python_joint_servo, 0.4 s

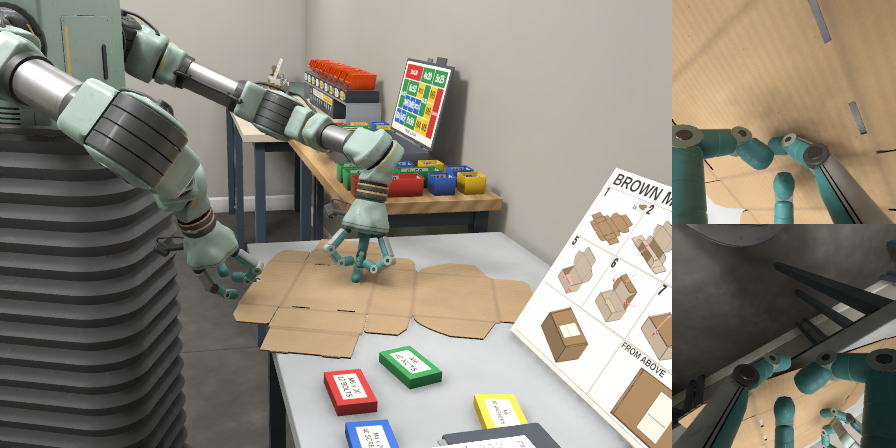R joints 76 30 -121 128 48 -63 78, 359 -41 8, 23 38 -90, 47 76 44, 10, tips 0 0 147, 17 10 108, -16 10 108. L joints 64 15 -73 57 109 -96 -22, 568 69 7, -12 -25 -96, -3 97 -25, 16, tips 0 -10 140, 17 -10 109, -16 -9 108. Torso joints 363. Base. Camera 703 -1127 478, -14 95 -29, 99 15 2
right.servo_j([1.332, 0.531, -2.116, 2.228, 0.840, -1.099, 1.357])
right.gripper.move(0.010)
right.move_thumb(0.000, 0.000, 0.147)
right.move_index(0.017, 0.010, 0.108)
right.move_middle(-0.016, 0.010, 0.108)
left.servo_j([1.116, 0.264, -1.281, 1.003, 1.903, -1.677, -0.389])
left.gripper.move(0.016)
left.move_thumb(0.000, -0.010, 0.140)
left.move_index(0.017, -0.010, 0.109)
left.move_middle(-0.016, -0.009, 0.108)
torso.move(0.363)
base.move(0.000, 0.000, 0.000)

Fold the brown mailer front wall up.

right.servo_j([1.338, 0.520, -2.139, 2.122, 0.830, -0.983, 1.277])
left.servo_j([1.099, 0.237, -1.296, 0.953, 1.885, -1.674, -0.405])
left.gripper.move(0.032)
left.move_thumb(0.000, 0.034, 0.157)
base.move(0.000, 0.000, 0.001)
